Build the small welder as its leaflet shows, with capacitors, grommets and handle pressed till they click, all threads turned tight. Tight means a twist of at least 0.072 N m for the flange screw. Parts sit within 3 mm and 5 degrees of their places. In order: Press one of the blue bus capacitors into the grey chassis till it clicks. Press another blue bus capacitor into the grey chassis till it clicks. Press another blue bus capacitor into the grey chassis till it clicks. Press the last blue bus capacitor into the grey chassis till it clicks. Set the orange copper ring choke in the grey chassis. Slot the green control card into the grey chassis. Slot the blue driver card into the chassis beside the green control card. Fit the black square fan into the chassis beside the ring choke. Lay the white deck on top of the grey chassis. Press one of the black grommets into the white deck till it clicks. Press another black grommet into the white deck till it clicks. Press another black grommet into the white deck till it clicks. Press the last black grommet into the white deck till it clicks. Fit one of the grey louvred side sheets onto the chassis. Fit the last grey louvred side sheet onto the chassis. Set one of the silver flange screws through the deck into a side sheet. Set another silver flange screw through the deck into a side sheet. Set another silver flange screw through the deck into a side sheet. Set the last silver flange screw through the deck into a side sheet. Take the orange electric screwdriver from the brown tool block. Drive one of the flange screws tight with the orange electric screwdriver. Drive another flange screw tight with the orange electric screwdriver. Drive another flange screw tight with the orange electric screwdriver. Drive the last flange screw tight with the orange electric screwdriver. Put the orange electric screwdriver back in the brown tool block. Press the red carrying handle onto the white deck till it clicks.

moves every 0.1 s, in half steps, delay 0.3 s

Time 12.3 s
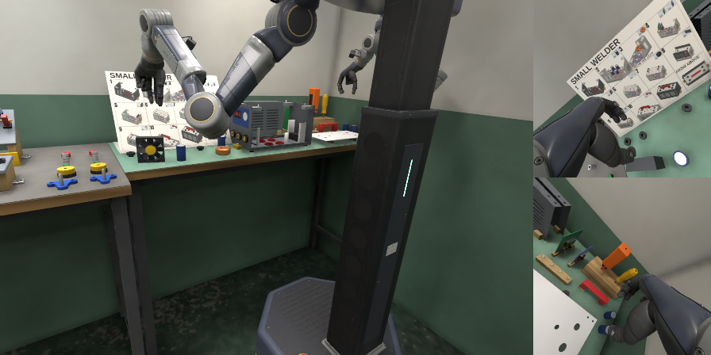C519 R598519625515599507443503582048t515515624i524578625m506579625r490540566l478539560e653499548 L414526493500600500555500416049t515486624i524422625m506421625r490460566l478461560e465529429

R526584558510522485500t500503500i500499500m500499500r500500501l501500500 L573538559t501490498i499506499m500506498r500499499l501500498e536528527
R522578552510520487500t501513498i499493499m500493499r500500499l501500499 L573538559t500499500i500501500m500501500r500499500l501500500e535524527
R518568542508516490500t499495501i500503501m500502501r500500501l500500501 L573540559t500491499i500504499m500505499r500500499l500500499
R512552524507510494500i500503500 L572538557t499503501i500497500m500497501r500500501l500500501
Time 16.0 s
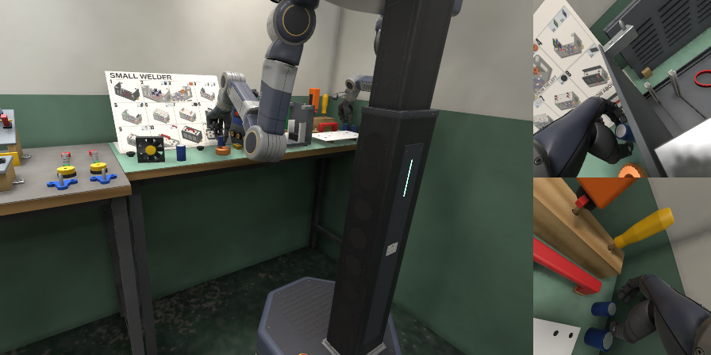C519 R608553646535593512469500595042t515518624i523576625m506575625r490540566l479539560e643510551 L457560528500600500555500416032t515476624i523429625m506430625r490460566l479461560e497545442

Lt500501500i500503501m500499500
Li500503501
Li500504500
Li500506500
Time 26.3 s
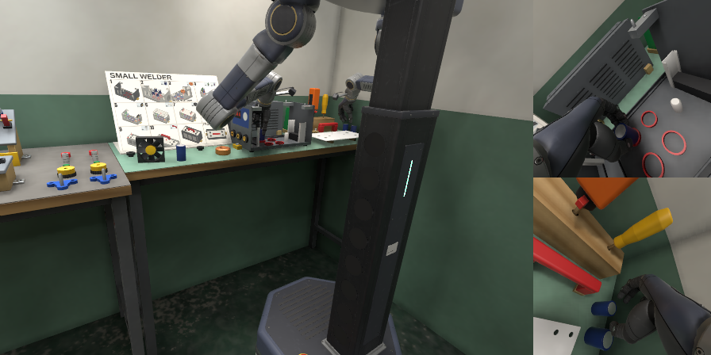C519 R608553646535593512469500595042t515518624i523576625m506575625r490540566l479539560e643510551 L494557556500600502531502405021t516472624i525437625m506435623r490457556l478458551e461526465

hold
hold
L493534495
L493538495
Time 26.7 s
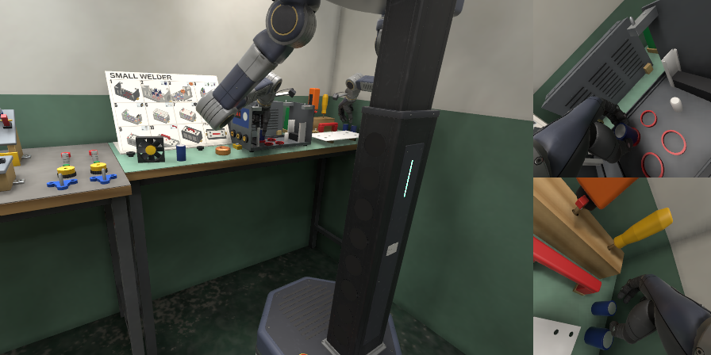C519 R608553646535593512469500595042t515518624i523576625m506575625r490540566l479539560e643510552 L494558556500600503531503405021t516472623i525437625m506435623r490457556l478458551e461527464

hold
hold
hold
L499514497
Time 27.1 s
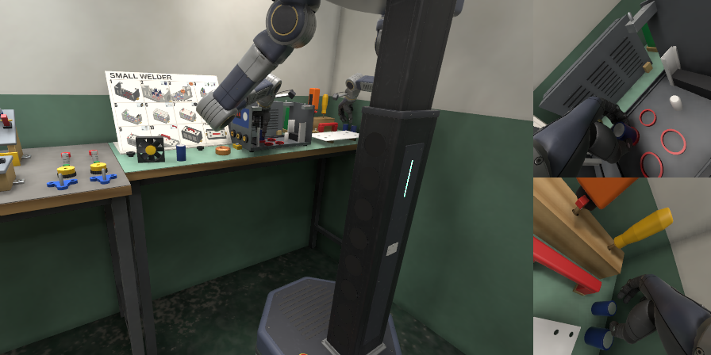C519 R608553646535593512469500595042t515518624i523576625m506575625r490540566l479539560e643510552 L494560556500600502531502405021t516472623i525437625m506436623r490457556l478458551e462527464

L501508498t502476492i497512496m500509497
L501508498t501492498i499504499m500503499
Lt500501500i500499500m500499500
L501508496t500502500i500498500m500498500
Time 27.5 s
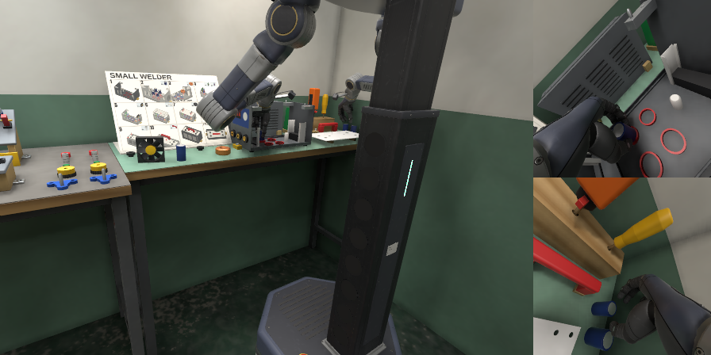C519 R607553646535593512469500595042t515518624i523576625m506575625r490540566l479539560e643510552 L494560556500600501531501405021t516472623i525437625m506435623r490457556l478458551e462527464

L501506496t500503500i500497500m500497500
Lt500503500i500496500m500496500
Lt500504500i500494500m500494501r500502504l500502504
Li499495500m500496501r500501503l500501503
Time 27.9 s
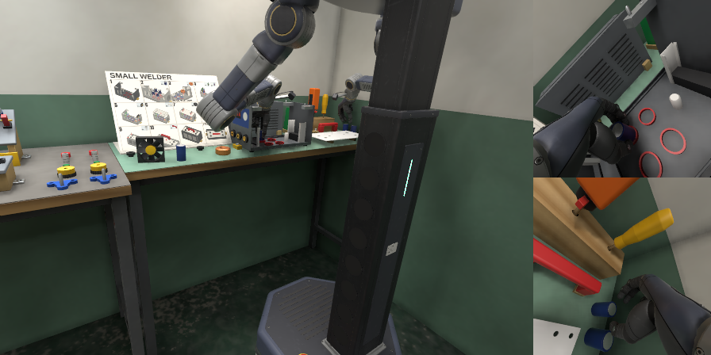C519 R607553646535593512469500595042t515518624i523576625m506575625r490540566l479539560e643510551 L494561556500600501531501405027t515476624i525434625m506433623r490457556l478458551e462527464

Lt500501500m500499501r500502507l501502506
Lt500500501r500501504l500500503
Lm501500501r500500504l500500503
Lr500500502l500500502
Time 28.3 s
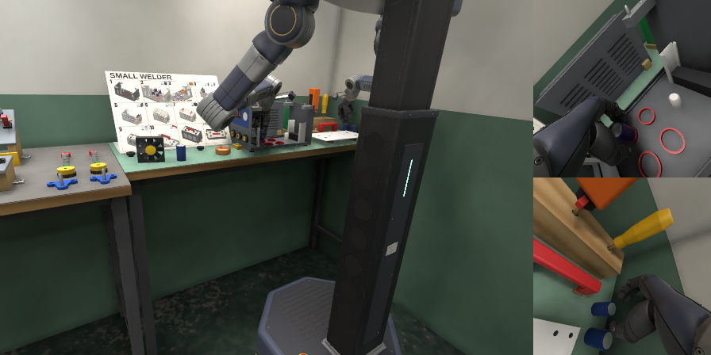C519 R607553646535593512469500595042t515518624i523576625m506575625r490540566l479539560e643510551 L494561556500600501531501405035t515478624i524429625m506428624r490458560l478460554e462527464

Lr500500502
R499500497 L499496497t500503500i499496500m500496500r500500502
R499514497 L499476497r500500502l501500501
R498528495 L501450498t500503500r500501501
R498530495 L501424498i500499500m500499500r500501501e478470532
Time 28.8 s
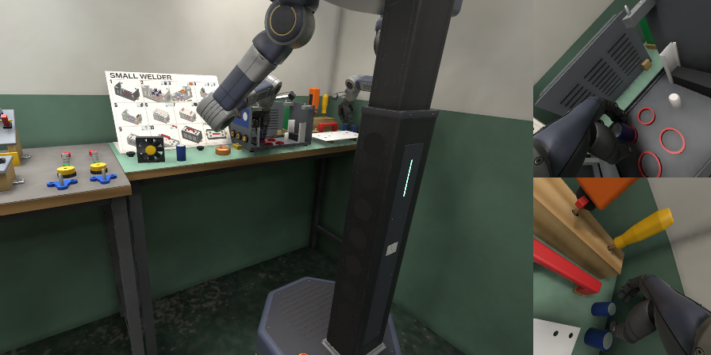C519 R607553646535593512469500595042t515518624i523576625m506575625r490540566l479539560e643510551 L494561556500600501531501405036t515479625i524428625m507427625r490459564l478460558e462527464

R501524498t500505500i500497500m500496500 L499404497l500501501e473460541
R499514497i500496500m500495500 L499396497e477456547
Rt500505500m500495500 L498396495500502500500e478452545
Rt500504500i500496500m500495500 L485400483500506500500e474454528
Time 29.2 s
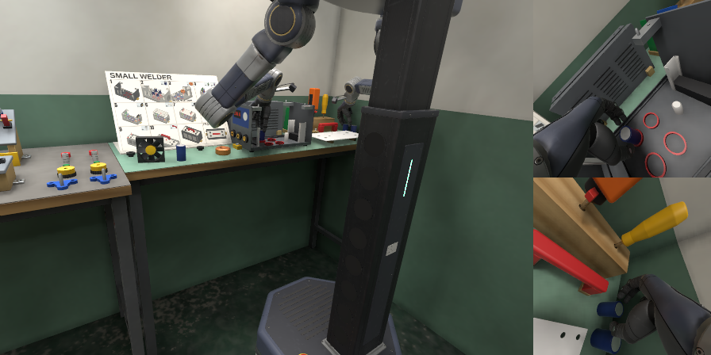C519 R607559646535593511469500595042t515518624i523576625m506575625r490540566l479539560e642512550 L494548556500600501531501405042t515481624i523425625m507424625r490460566l479460559e458521470

Rt500504500i500496500m500495500 L472408467500510500500e471460503
Rt500504500i500496500m500495500 L454434447500514500500e469480464
Rt500504500i500496500m500495500 L439462431498520499500e471500426
Rt500501500i500496500m500495500 L431488420498524499500e483518398
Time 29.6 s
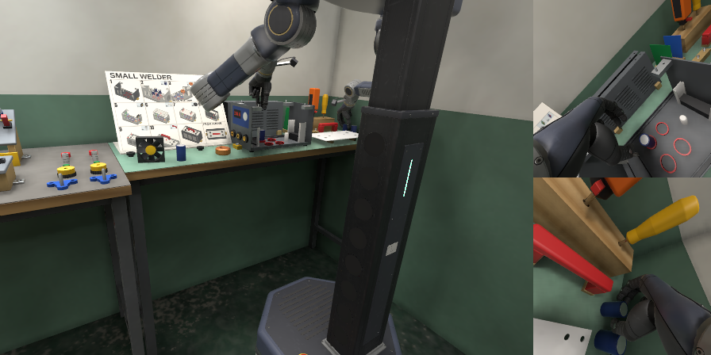C519 R607560646535593511469500595029t515525624i523570625m506567625r490540566l479539560e642513550 L491523552500600501527501404042t515481625i523425625m507424625r490460566l478461560e452512476

Rt500502499i500499500m500499499 L429502420500524500500e497528389
Rt501510497i500498499m500497498r500500498l500500498 L431508420500524500500e510530390
Rt501517495i499495498m500495497r500500497l501500497 L431510420498526499500e519526398
Rt501519495i499493498m500492497 L429510420498526499500e526522409
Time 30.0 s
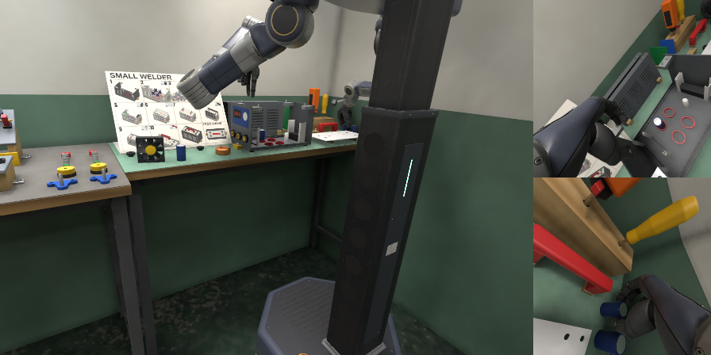C519 R607560646535593512469500595025t515525625i524567625m506564626r490540566l479539560e642513550 L479519538500600501513501401042t515481625i523425625m507424625r490460566l478461560e449515455

R501500498t501517496i499492498m500491497r500500497l501501497 L429510420500524500500e528516421
Ri499491498r500500497 L429510420499524502500
R501496498t501516495m500491496l500500498 L429508420497526501500
R501486498t501517495r500500497l500500498 L431508421498526499500
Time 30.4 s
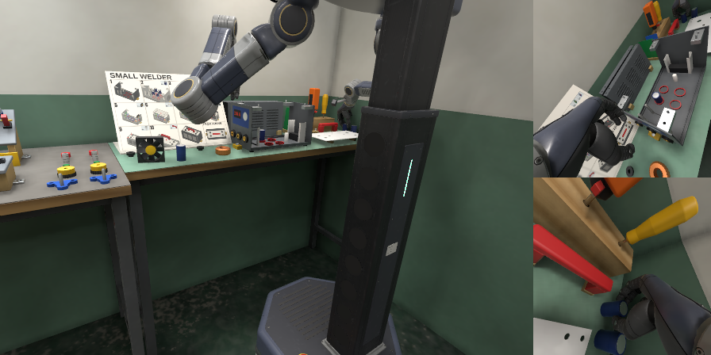C519 R607560646535593512469500595022t515529624i523568625m506564625r490540564l479539557e642513550 L463521521501600501494501400042t515481625i523425625m507424625r490460566l478461560e454520434

R499472497l500500498 L431510420500524500500
R494458487500502500500r500501497l500501498e509484506 L431510420499524502500e506484457
R487454473500506500500r500501497l500501498e510486502 L431512420499526502500e497464449
R473468448500510500500e506502491 L437530425499524502500e503474456
